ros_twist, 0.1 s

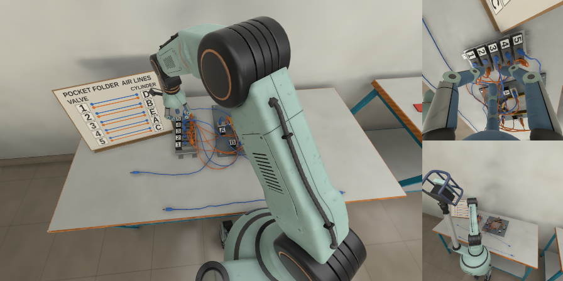R 503 308 983, -1 2 -100, 67 -74 -2, 33, tips 0 -24 147, 22 12 147, -22 13 147. Base. Head -5 60. Camera 35 204 1551, 50 -4 -87, -9 -100 0

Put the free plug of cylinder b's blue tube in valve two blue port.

twist: {linear: {x: -0.160, y: 0.162, z: 0.009}, angular: {x: 0.44, y: 0.17, z: -0.42}}
gripper: {position: 0.033}
thumb: {thumb_x: 0.000, thumb_y: 0.000, thumb_z: 0.000}
index: {index_x: 0.000, index_y: 0.000, index_z: 0.000}
middle: {middle_x: 0.000, middle_y: 0.000, middle_z: 0.000}
cmd_vel: {linear: {x: 0.000, y: 0.000}, angular: {z: 0.00}}
head: {pan: 0.00, tilt: 0.00}
